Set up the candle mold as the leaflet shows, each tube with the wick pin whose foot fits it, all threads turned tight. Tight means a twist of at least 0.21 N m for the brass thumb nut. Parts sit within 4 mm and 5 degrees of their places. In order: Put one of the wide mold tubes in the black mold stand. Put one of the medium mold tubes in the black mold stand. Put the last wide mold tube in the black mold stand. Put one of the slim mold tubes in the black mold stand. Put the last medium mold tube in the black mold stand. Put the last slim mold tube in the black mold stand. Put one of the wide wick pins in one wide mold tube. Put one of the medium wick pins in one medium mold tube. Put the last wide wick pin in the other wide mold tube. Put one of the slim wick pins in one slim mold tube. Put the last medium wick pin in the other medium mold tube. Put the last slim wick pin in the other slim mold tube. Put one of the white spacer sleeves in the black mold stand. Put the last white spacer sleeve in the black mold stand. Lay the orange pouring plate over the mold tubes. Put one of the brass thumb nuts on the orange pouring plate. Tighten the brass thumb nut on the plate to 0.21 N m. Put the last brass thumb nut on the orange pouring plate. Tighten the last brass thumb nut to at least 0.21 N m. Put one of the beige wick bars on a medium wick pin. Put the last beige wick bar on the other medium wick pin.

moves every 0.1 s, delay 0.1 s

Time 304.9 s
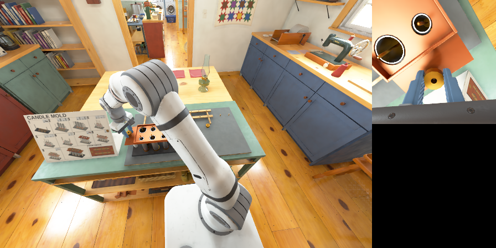C549 R419649360500600500456500410027e480541312 E493549

R500501500500500500510
R500501500500500500509
hold
hold
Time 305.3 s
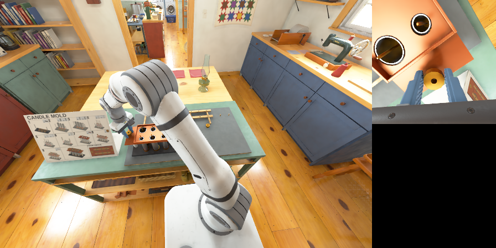C549 R419649360500600500456500410036e480541312 E493549

R500499500500495500500
R500499500500475500500
R500499500500452500500
R500500500500440500500
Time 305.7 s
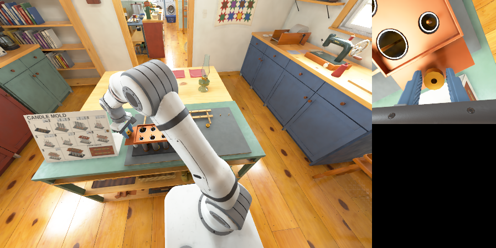C549 R419649360500600500478500403036e480541312 E493549

R500500499500438500500
R500500499500438500500
R500499500500438500500
R501499500500438500500
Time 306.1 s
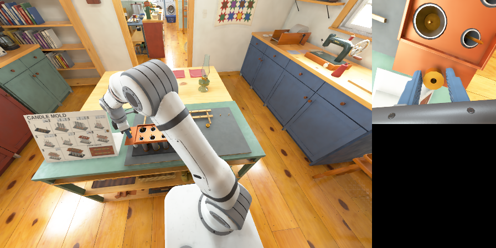C549 R419649360500600500561500421036e480541311 E493549

R501500500500438500500
R500500500500438500500
R500500500500438500500
R500500500500438499500
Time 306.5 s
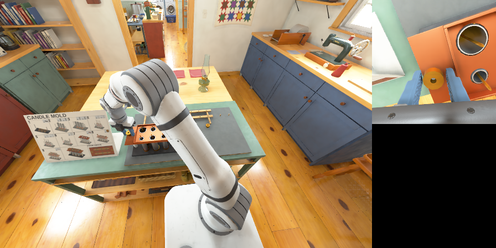C549 R419649360500600500600500509036e481541311 E493549

R500500500500438499500
R499500500500438500500
R500500500500438500500
R501499500500438500500
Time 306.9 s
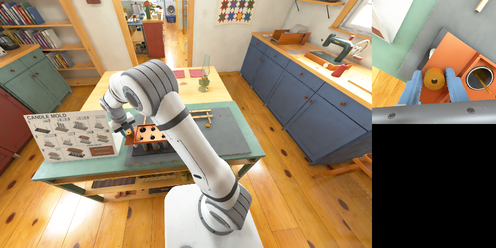C549 R419649360500600500564500576036e481541311 E493549

R500499500500438500500
R500500500500438500500
R500500500500438500500
R500500500500438500500
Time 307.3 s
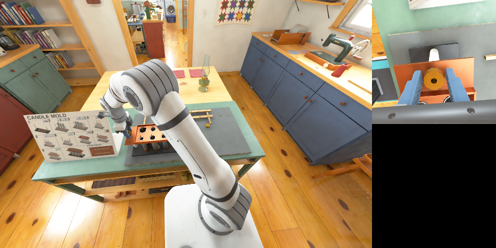C549 R419649360500600500470500596036e481541312 E493549

R500499500501438500500
R500500500501438500500
R500500499500438500500
R500500500500438500500
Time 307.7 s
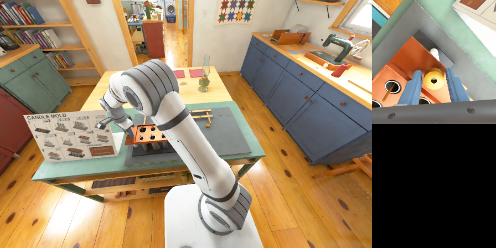C549 R419649360500600500407500537036e481541312 E493549

R500499500500441500500
R501499500500454500500
R500500500500470500480
R500500500500485500500
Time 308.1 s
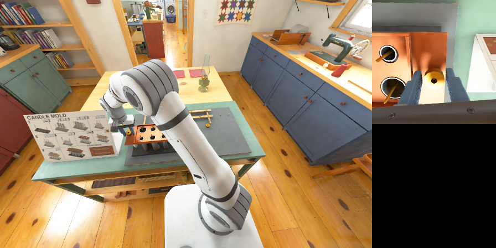C549 R419649360500600500404500472036e481541312 E493549

hold
hold
R500500500500504500500
R500500500500525500500
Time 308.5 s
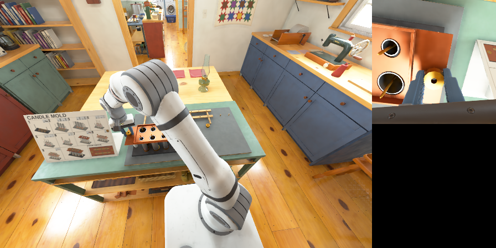C549 R419649360500600500405500468028e481541312 E493549

R500500500500548500500
R500500500500559500500
R500500500500561500500
R500500500500562500500
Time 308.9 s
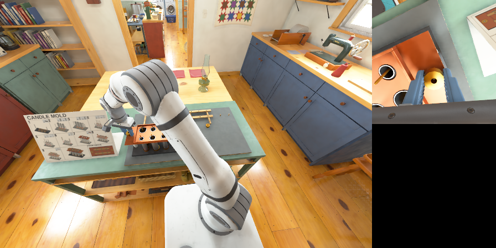C549 R419649360500600500410500543027e481541312 E493549

R500500500500562500500
R500500500500562500500
R500500500500562500500
R500500500500562500500
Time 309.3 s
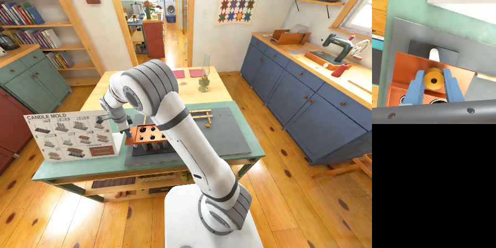C549 R419649360500600500476500597027e481541312 E493549

R500500500500562500500
R500500500500562500500
R500500500500562500500
R500500500500562500500
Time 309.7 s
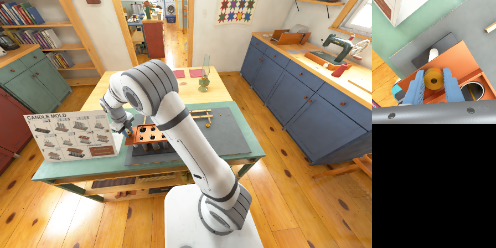C549 R419649360500600500551500586027e481541312 E493549

R500500500500562500500
R500500500500562500500
R500500500500562500500
R500500500500562500500
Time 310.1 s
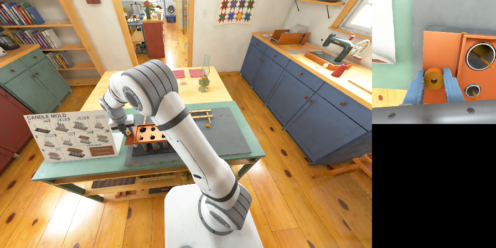C549 R419649360500600500599500514027e480541312 E493549

R500500500500562500500
R500500500500562500500
R500500500500562500500
R500500500500562500500
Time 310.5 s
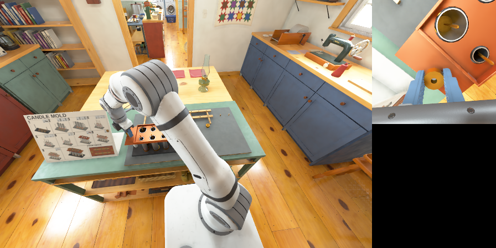C549 R419649360500600500574500432027e480541312 E493549

R500500500500562500500
R500500500500562500500
R500500500500559500500
R500500500500546500500
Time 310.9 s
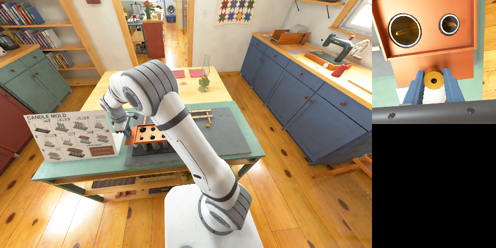C549 R419649360500600500484500401027e480541312 E493549

R500500500500530500500
R500500500500515500500
hold
hold
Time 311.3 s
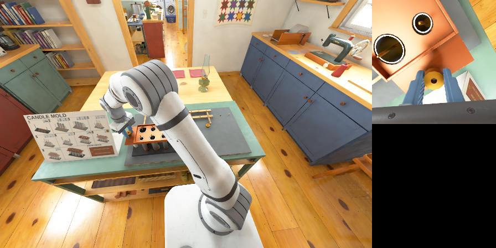C549 R419649360500600500458500409027e480541312 E493549

R500500500500500500510
R500500500500500500509
hold
hold
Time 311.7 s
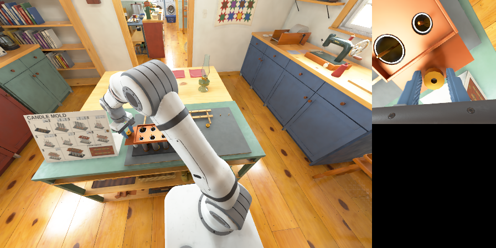C549 R419650360500600500457500409037e480541312 E493549

R501500499500496500500
R501500499500476500500
R500500500500455500500
R500500500500444500500
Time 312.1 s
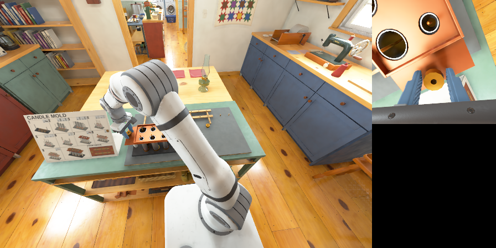C549 R419650360500600500488500401036e480541312 E493549

R500500500500442500500
R500499500500442500500
R500499500500441500500
R500500500500441500500
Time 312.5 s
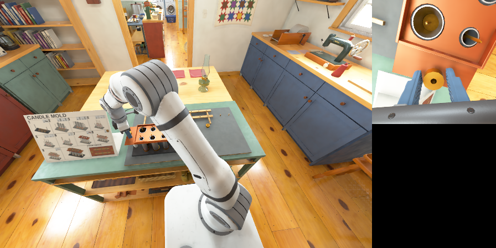C549 R419650360500600500557500418036e480541312 E493549

R500500500500442500500
R500500500500442500500
R500499500500441500500
R500499500500441500500
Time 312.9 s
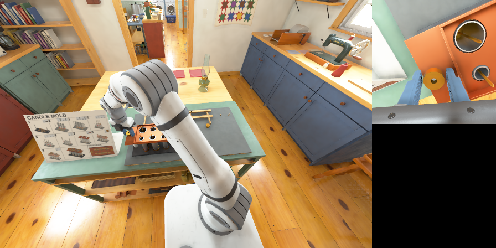C549 R419650360500600500599500488036e480541312 E493549

R500499500500442500500
R500500500500442500500
R500500500500441500500
R500500500500441500500
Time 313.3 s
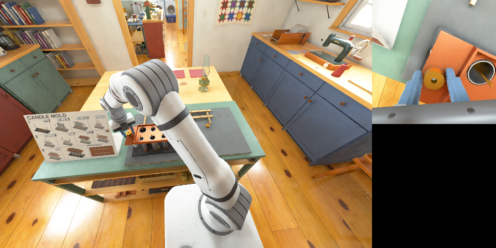C549 R419649360500600500568500574036e481541312 E493549

R500500500500442499500
R500500500500442499500
R500500499500444500500
R501499499500456501500
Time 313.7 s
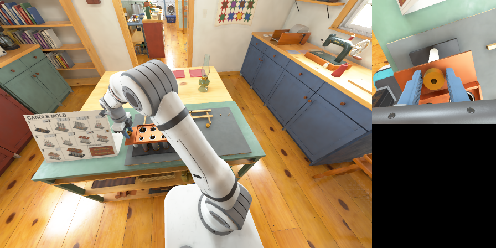C549 R419650360500600500492500600036e480541312 E493549

R501499500500472500480
R500500500500486500500
hold
hold
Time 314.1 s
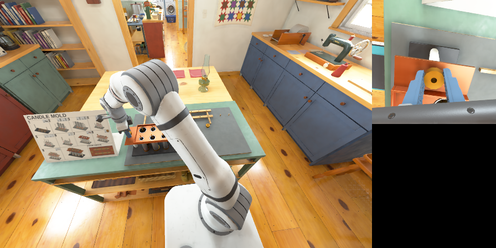C549 R419649360500600500465500594028e481541312 E493549

R500500499500504500500
R500500499500524500500
R500500500500546500500
R500500500500557500500
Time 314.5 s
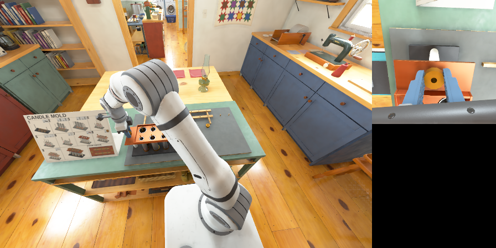C549 R419649360500600500497500600027e481541312 E493549

R500501500500559500500
R500501500500559500500
R500501500500560500500
R500501500500560500500
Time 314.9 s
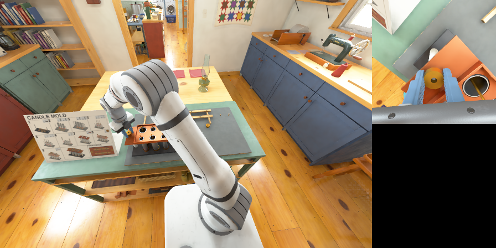C549 R419649360500600500573500568027e481541312 E493549

R500501500500559500500
R500501500500559500500
R500501500500559500500
R500501500500559500500
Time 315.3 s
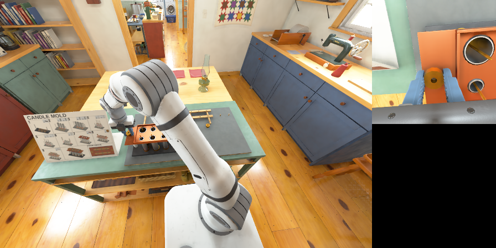C549 R419649360500600500600500490027e480541312 E493549

R500501500500559500500
R501501500500560500500
R501501500500557500500
R501501500500544500500
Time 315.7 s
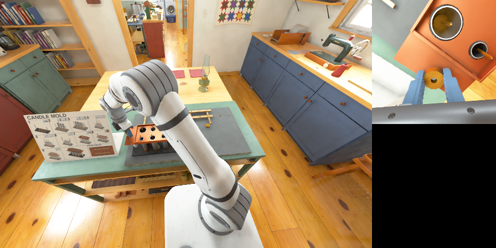C549 R419649360500600500560500420027e481541312 E493549

R501501500500529500500
R501501500500515500500
hold
hold
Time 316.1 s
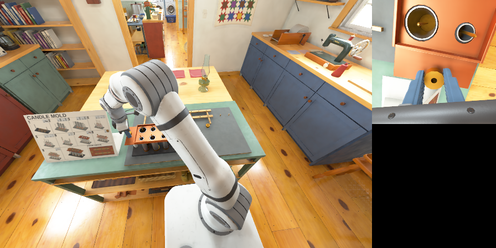C549 R419649360500600500537500407028e480541312 E493549

R501501500500502500510
R500501500500502500509
R500501500500501500500
hold
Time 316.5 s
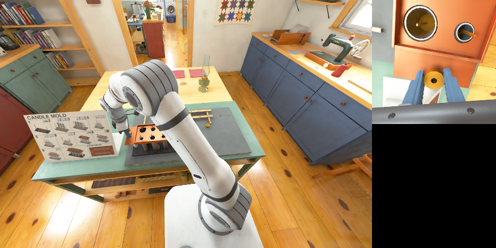C549 R419650360500600500536500407033e480541312 E493549

hold
hold
R501491500
R501481500
R502469500500498500500
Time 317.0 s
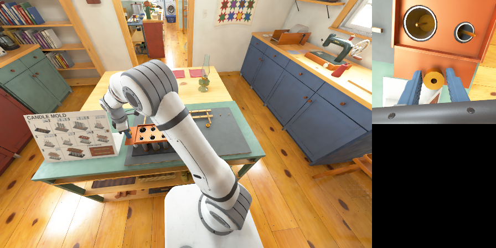C549 R419649360500600500536500407037e481541311 E493549

R506462502500495500500
R517460507500488500500
R530465511500479500510
R542481514500470500500
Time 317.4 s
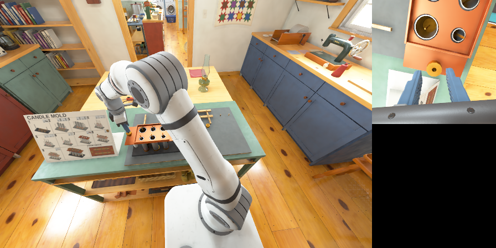C549 R422634362500600500543500410037e487535308 E493549

R548496516500466500500
R550507517500464499500
R549510518500464499500
R549511517500464499500
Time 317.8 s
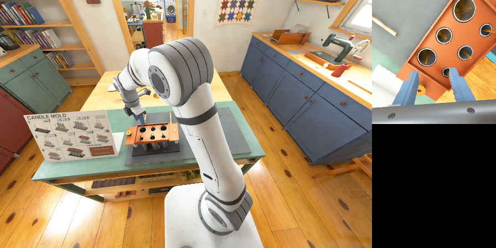C549 R443631368500600500583500444047e500529308 E493549

R550511517500464500500
R550511517500463500500
R549511517500464499500
R544511516501467499500
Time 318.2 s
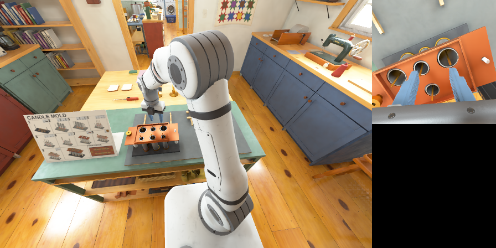C549 R461635375499600500599501486047e506528309 E493549

R538509514501472499500
R529506510500479499500
R521504507500485499500
R517504506500487500500
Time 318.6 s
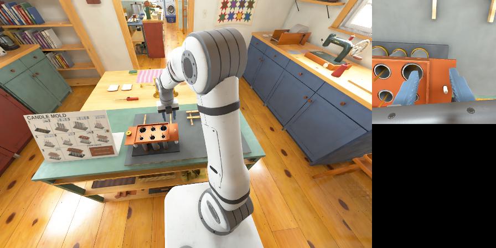C549 R477639380500600500596500527047e512528312 E493549

R518504506500486500500
R527506509500481500500
R536508513500475500500
R543510515500469500500
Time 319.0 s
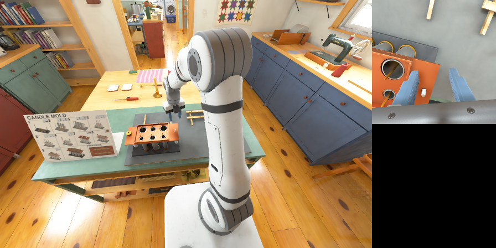C549 R486641383500600500588500547047e515528314 E493549

R547511516501466499500
R548511516501465499500
R549511517500465499500
R549511518500464500500
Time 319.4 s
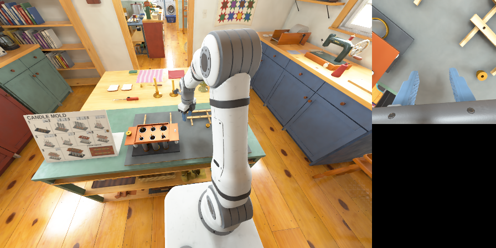C549 R507646390500600500552500585047e523530320 E493549

R549512517500464500500
R548513516501465499500
R546517516501467499500
R540526514500470499500
